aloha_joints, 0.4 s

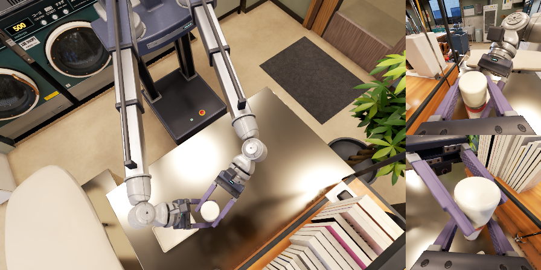R joints 23 210 210 51 -84 95, 901 -326 133, 39 67 -63, 86 -50 0, 56. L joints -21 211 237 66 -57 104, 902 -345 200, 24 -91 -35, -97 -26 0, 54. Torso joints 675. Camera 961 -337 909, -36 17 -92, 57 82 -7
[-0.360, 0.211, 0.237, 1.144, -0.995, 1.813, 0.68, 0.395, 0.210, 0.210, 0.887, -1.470, 1.657, 0.70, 0.675]

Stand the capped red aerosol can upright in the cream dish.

[-0.366, 0.215, 0.238, 1.074, -1.008, 1.858, 0.53, 0.395, 0.210, 0.210, 0.888, -1.470, 1.658, 0.58, 0.675]
